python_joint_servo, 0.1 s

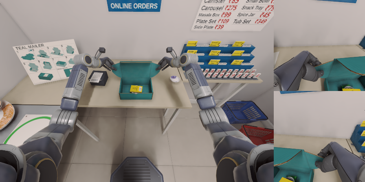R joints 27 57 -40 65 51 -62 33, 698 -148 1026, 11 60 -79, 99 -17 1, 1, tips 15 37 124, 21 51 126, 4 54 125, -12 56 122, -27 53 109. L joints 25 55 -33 66 47 -64 30, 697 157 1026, 12 -61 -79, -98 -18 -1, 2, tips 15 -36 125, 21 -52 126, 4 -54 125, -13 -56 121, -27 -53 110. Torso joints 614. Base. Head 0 50. Camera 112 0 1471, 64 0 -77, 0 -100 0
right.servo_j([0.472, 0.998, -0.699, 1.141, 0.883, -1.079, 0.580])
right.gripper.move(0.001)
right.move_thumb(0.015, 0.037, 0.124)
right.move_index(0.021, 0.051, 0.126)
right.move_middle(0.004, 0.054, 0.125)
right.move_ring(-0.012, 0.056, 0.122)
right.move_little(-0.027, 0.053, 0.109)
left.servo_j([0.435, 0.957, -0.576, 1.146, 0.826, -1.121, 0.528])
left.gripper.move(0.002)
left.move_thumb(0.015, -0.036, 0.125)
left.move_index(0.021, -0.052, 0.126)
left.move_middle(0.004, -0.054, 0.125)
left.move_ring(-0.013, -0.056, 0.121)
left.move_little(-0.027, -0.053, 0.110)
torso.move(0.614)
base.move(0.000, 0.000, 0.000)
head.move(-0.002, 0.874)

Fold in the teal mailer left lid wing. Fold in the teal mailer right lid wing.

right.servo_j([0.473, 0.995, -0.700, 1.145, 0.877, -1.079, 0.587])
right.gripper.move(0.000)
right.move_thumb(0.017, 0.055, 0.118)
right.move_index(0.020, 0.043, 0.122)
right.move_middle(0.004, 0.052, 0.123)
right.move_ring(-0.012, 0.054, 0.121)
right.move_little(-0.027, 0.049, 0.109)
left.servo_j([0.436, 0.954, -0.577, 1.154, 0.815, -1.121, 0.542])
left.gripper.move(0.000)
left.move_thumb(0.017, -0.052, 0.119)
left.move_index(0.020, -0.047, 0.123)
left.move_middle(0.004, -0.048, 0.123)
left.move_ring(-0.012, -0.055, 0.121)
left.move_little(-0.027, -0.050, 0.110)
